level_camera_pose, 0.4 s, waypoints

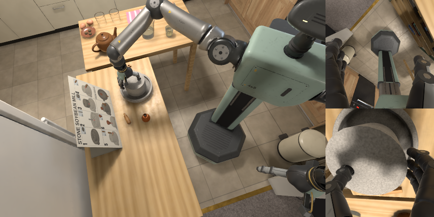R -245 962 622, 10 99 4, -95 11 -28, 97, tips 0 -58 145, 23 56 147, 0 57 147, -23 56 147. L 379 646 19, 0 100 0, -88 0 48, 126, tips 0 76 145, 23 -74 147, 0 -74 147, -23 -74 147. Base. Camera 1065, -3 91 41, 100 4 0
R439741405510599504405511472097t500500500i500500500m500500500r500500500 L595661255500600500412500548126t500500500i500500500m500500500r500500500 B500500500

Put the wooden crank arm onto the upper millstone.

R439727405510599504405511472096m500499500
